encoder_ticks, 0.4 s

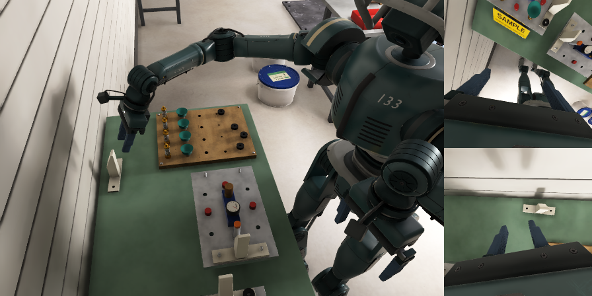R joints 77 46 -73 74 -112 73 27, 637 -322 208, 41 0 -91, 2 -100 0, 44. L joints 106 68 -77 129 -67 107 -115, 315 259 353, 0 0 -100, 0 -100 0, 110. Torso joints 487. Base. Camera 675 425 902, -30 -63 -72, -91 41 2
2923,2570,1216,2890,779,2876,2350,44,3254,2823,1168,3514,1283,3265,740,110,487,0,0,2048

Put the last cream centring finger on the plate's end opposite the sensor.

2868,2536,1211,2714,702,2746,2420,44,3254,2823,1168,3514,1282,3265,739,110,487,0,0,2048
